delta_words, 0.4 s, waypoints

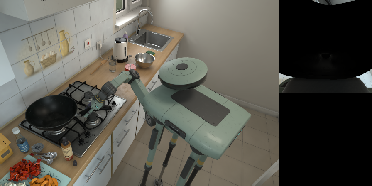R -252 889 838, -57 82 -5, 9 0 -100, 27. Base. Camera 1934, 6 63 77, 100 -10 0

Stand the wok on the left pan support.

R down 11 tipleft 3 close 26 B500500500
